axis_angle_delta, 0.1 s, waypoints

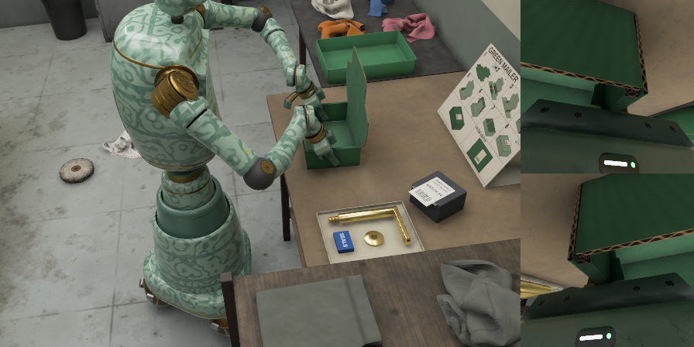R 521 -100 28, 48 1 -88, -3 100 0, 9. L 513 155 26, 49 2 -87, -4 100 0, 9. Base. Camera 311 -1563 1282, -2 75 -66, 100 -3 -6

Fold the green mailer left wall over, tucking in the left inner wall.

right position: 0.2 -0.1 -0.1; rotation: -0.68 -0.29 0.68 1.0; gripper: 0.6
left position: 0.1 0.1 -1.8; rotation: 0.21 -0.42 0.88 0.8; gripper: 3.0
base: 0.0 0.0 0.0
